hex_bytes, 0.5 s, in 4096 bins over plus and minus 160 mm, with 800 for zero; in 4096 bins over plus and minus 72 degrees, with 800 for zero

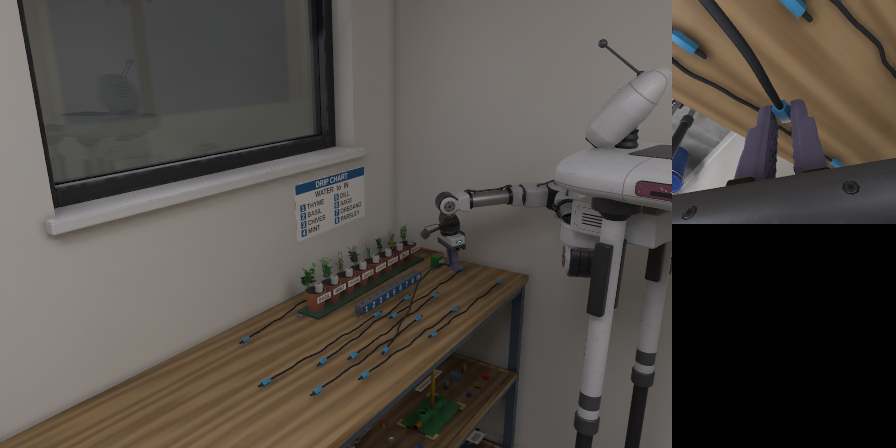R 378 681 1769, 14 99 6, -29 -2 96, 13. Base. Camera 1660, -1 28 96, 100 3 0

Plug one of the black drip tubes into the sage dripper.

9BB7946F07DDA5EA4DFFF800800800
